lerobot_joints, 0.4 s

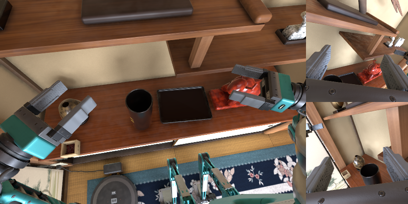R joints 46 29 -21 138 -118 63 24, 394 -20 593, 49 87 -7, 85 -50 -15, 94. L joints 21 55 46 111 -70 83 -3, 383 391 648, 74 -67 -7, -63 -73 25, 94. Torso joints 28. Camera 197 253 944, 43 -9 -90, -16 -99 2
{"right_j1.pos": 45.7, "right_j2.pos": 28.7, "right_j3.pos": -20.8, "right_j4.pos": 138.0, "right_j5.pos": -117.8, "right_j6.pos": 62.7, "right_j7.pos": 23.8, "right_grip.pos": 100, "left_j1.pos": 20.7, "left_j2.pos": 54.7, "left_j3.pos": 46.0, "left_j4.pos": 110.6, "left_j5.pos": -70.2, "left_j6.pos": 83.1, "left_j7.pos": -3.3, "left_grip.pos": 100, "t1.pos": 28.3}

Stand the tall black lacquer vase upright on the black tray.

{"right_j1.pos": 44.6, "right_j2.pos": 27.5, "right_j3.pos": -23.9, "right_j4.pos": 138.3, "right_j5.pos": -121.7, "right_j6.pos": 63.0, "right_j7.pos": 24.1, "right_grip.pos": 100, "left_j1.pos": 18.6, "left_j2.pos": 53.1, "left_j3.pos": 46.2, "left_j4.pos": 112.8, "left_j5.pos": -72.8, "left_j6.pos": 82.4, "left_j7.pos": -3.2, "left_grip.pos": 100, "t1.pos": 28.2}
